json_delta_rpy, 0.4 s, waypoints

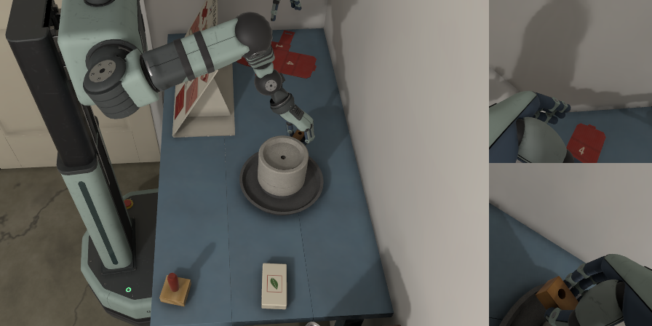R 511 -111 109, -2 -1 -100, 83 -55 -1, 24, tips 15 20 105, 18 56 106, 3 55 105, -11 54 103. L 529 203 296, 9 -30 -95, -85 -52 8, 81, tips 13 11 103, 17 -89 104, 3 -90 105, -11 -90 102. Base. Camera 221 -1005 1167, 9 61 -78, 99 -15 0

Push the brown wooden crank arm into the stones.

{"right": {"position": {"x": 0.4, "y": 0.4, "z": 25.6}, "rotation": {"roll": 0.4, "pitch": 0.0, "yaw": -0.1}, "grip": 0.39, "thumb": {"thumb_x": -0.9, "thumb_y": -5.5, "thumb_z": 0.0}, "index": {"index_x": 0.5, "index_y": 5.8, "index_z": 0.0}, "middle": {"middle_x": 0.0, "middle_y": 6.1, "middle_z": 0.0}, "ring": {"ring_x": 0.0, "ring_y": 6.1, "ring_z": 0.0}}, "left": {"position": {"x": 0.1, "y": 0.1, "z": 0.0}, "rotation": {"roll": 0.0, "pitch": 0.0, "yaw": -0.1}, "thumb": {"thumb_x": -0.6, "thumb_y": 0.2, "thumb_z": 0.3}, "index": {"index_x": 0.0, "index_y": -0.1, "index_z": 0.0}, "middle": {"middle_x": -0.5, "middle_y": 0.4, "middle_z": -0.2}}, "base": {"forward": 0.0, "left": -0.1, "turn_left": 0.0}}
